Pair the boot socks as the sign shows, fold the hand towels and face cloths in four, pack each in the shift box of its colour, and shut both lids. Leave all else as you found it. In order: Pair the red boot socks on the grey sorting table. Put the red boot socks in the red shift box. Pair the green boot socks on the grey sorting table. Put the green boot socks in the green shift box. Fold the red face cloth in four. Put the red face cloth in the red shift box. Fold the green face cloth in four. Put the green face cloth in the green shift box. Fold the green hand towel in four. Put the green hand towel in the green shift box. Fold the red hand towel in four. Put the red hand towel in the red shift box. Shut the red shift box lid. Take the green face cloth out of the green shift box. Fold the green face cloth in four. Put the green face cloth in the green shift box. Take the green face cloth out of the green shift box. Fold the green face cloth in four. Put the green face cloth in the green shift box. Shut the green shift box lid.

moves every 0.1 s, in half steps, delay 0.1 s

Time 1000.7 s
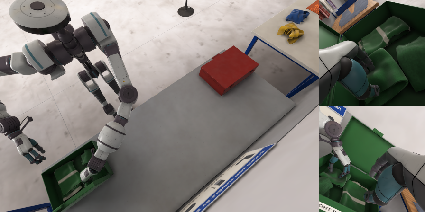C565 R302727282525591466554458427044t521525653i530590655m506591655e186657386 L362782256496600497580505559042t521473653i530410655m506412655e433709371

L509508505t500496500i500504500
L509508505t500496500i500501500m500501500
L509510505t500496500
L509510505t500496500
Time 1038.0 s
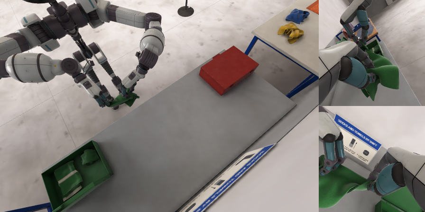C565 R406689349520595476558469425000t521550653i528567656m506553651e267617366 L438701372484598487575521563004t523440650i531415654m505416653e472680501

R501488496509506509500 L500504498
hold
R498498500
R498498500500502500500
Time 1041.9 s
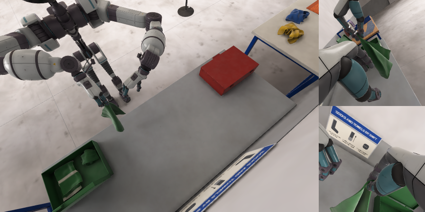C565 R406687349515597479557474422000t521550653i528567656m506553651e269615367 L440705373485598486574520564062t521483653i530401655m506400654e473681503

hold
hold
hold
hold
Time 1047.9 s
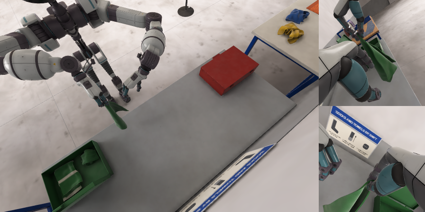C565 R406687349515597479557474422000t521550653i528567656m506553651e269615367 L440705373485598486574520564062t521483653i530401655m506400654e473681503

hold
hold
hold
hold
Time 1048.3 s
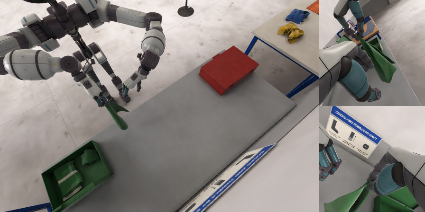C565 R406687349515597479557474422000t521550653i528567656m506553651e269615367 L440705373485598486574520564062t521483653i530401655m506400654e473681503

hold
hold
hold
hold
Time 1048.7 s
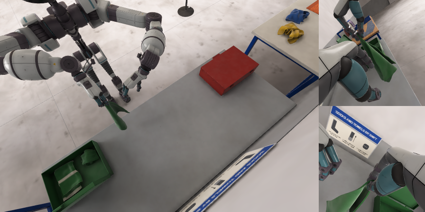C565 R406687349515597479557474422000t521550653i528567656m506553651e269615367 L440705373485598486574520564062t521483653i530401655m506400654e473681503

hold
hold
hold
hold
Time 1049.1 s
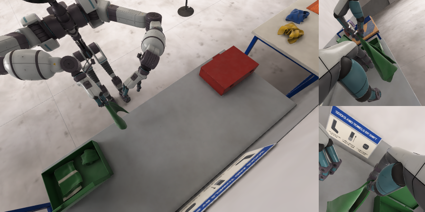C565 R406687349515597479557474422000t521550653i528567656m506553651e269615367 L440705373485598486574520564062t521483653i530401655m506400654e473681503

hold
hold
hold
hold
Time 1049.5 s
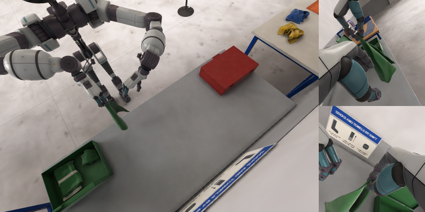C565 R406687349515597479557474422000t521550653i528567656m506553651e269615367 L440705373485598486574520564062t521483653i530401655m506400654e473681503

hold
hold
hold
hold
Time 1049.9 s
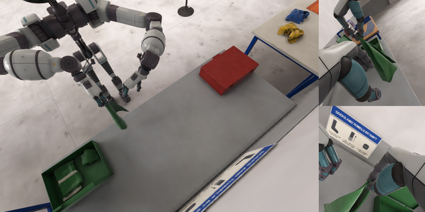C565 R406687349515597479557474422000t521550653i528567656m506553651e269615367 L440705373485598486574520564062t521483653i530401655m506400654e473681503

hold
hold
hold
hold
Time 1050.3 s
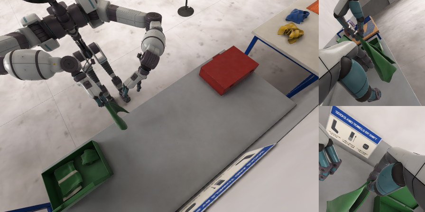C565 R406687349515597479557474422000t521550653i528567656m506553651e269615367 L440705373485598486574520564062t521483653i530401655m506400654e473681503

hold
hold
hold
hold
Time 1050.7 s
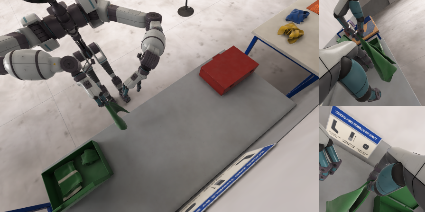C565 R406687349515597479557474422000t521550653i528567656m506553651e269615367 L440705373485598486574520564062t521483653i530401655m506400654e473681503

hold
hold
hold
hold
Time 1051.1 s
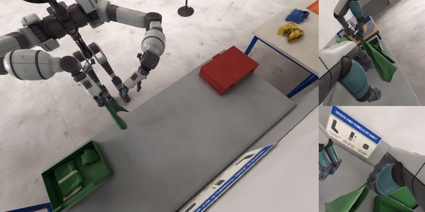C565 R406687349515597479557474422000t521550653i528567656m506553651e269615367 L440705373485598486574520564062t521483653i530401655m506400654e473681503

hold
hold
hold
L504506497505498505500t500497500i500503500m500502500
L508514489511494509500t500493500i500506500m500506500
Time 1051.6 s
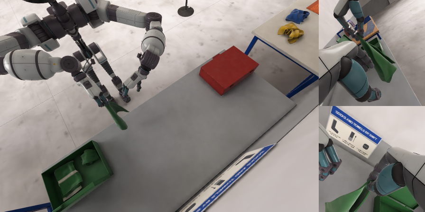C565 R406687349515597479557474422000t521550653i528567656m506553651e269615367 L440705373483598488573521565062t522483653i530401655m506401654e473681503

L510524483517492512500t500490500i500509500m500509500
L513528479520492515500t500489500i500510500m500511500
L513530478522490517500t500496500i500505500m500505500
L511530477522490517500t500497500i500504500m500505500
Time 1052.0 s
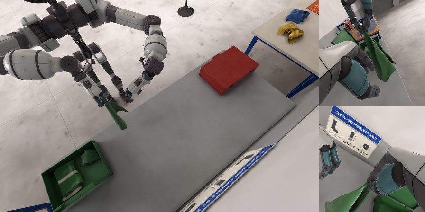C565 R406687349515597479557474422000t521550653i528567656m506553651e269615367 L442711370473596500566519572040t522472653i530412655m506411654e470683495

L511528481524490517500t500499499i500503499m500501500
L510528483524490517500t500490498i500508498m500503499e483502461
L508528483522490517500t500498500i500501500m500501500
L506528483522490517500t500496500i500502500m500502500
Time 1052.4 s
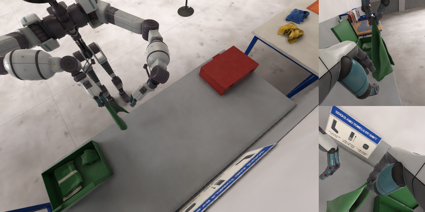C565 R406687349515597479557474422000t521550653i528567656m506553651e269615367 L444717366459590514559514580031t522467652i530417653m506414654e466685487

L504528486522490515500t500504501i500496501m500500501
L504528488522490515500
L501526490522488517500
L499528492522488519500
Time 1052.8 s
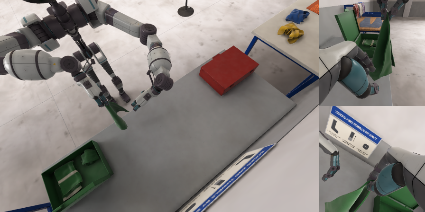C565 R406687349515597479557474422000t521550653i528567656m506553651e269615367 L444723364445579525549507587036t522470653i530414654m506414655e462688479

L497526494517488520500
L493526493515486520500e491520491
L491526491515486520500e491520495
L489526491515486522500e491524493
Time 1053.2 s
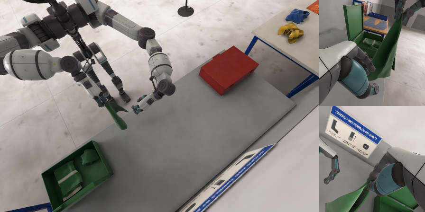C565 R406687349515597479557474422000t521550653i528567656m506553651e269615367 L442727363432568528541503591036t522470653i530414654m506414655e459692477

R500500500 L485526490515486522500e490530497
L483524488513484522500e492532499
L482524485513484522500
L479524487515486522500
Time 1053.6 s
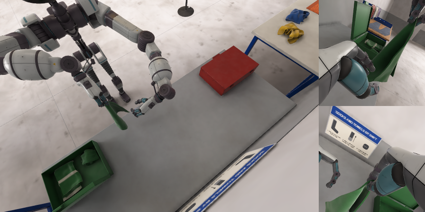C565 R406687349515597479557474422000t521550653i528567656m506553651e269615367 L438732360419553526531499595036t522470653i530414654m506414655e457699476

L481522489514488518500
L483518490512488516500
L485514492508490513500
L488510496505494509500
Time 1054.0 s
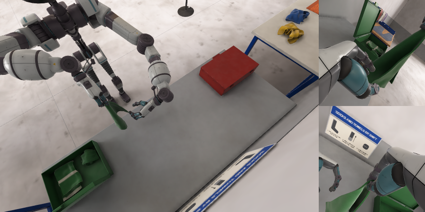C565 R406687349515597480557474422000t521550653i528567656m506553651e269615367 L434735357411539523523494597036t522470653i530414654m506414655e455704476

L494502497501496504500
hold
hold
hold
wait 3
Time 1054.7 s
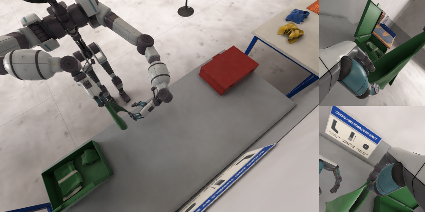C565 R406687349515597479557474422000t521550653i528567656m506553651e269615367 L433736357410538522522494597036t522470653i530414654m506414655e456705477

L494506499
L486510498
L478516497502502500500
L472516496
L470518498
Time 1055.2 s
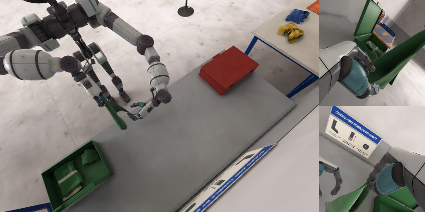C565 R406687349515597479557474422000t521550653i528567656m506553651e269615367 L430738357410538523522493597036t522470653i530414654m506414655e455707476

L469518502
L469518506e506510515
L471516506e506508517
L473512507e506508517
